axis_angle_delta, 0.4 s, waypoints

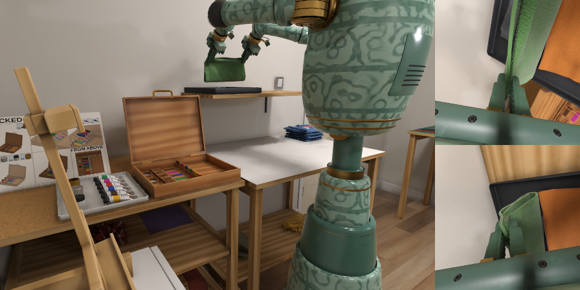R 685 -70 516, 67 -1 -74, -74 1 -67, 8. L 685 151 511, 66 0 -75, -75 2 -66, 8. Base. Camera -503 926 397, 80 -55 -23, -57 -82 0

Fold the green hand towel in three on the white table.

right position: -0.9 0.1 1.4; gripper: 0.6
left position: -0.8 0.1 1.4; rotation: 0.13 0.07 0.99 0.1; gripper: 0.7
base: 0.0 0.0 0.0
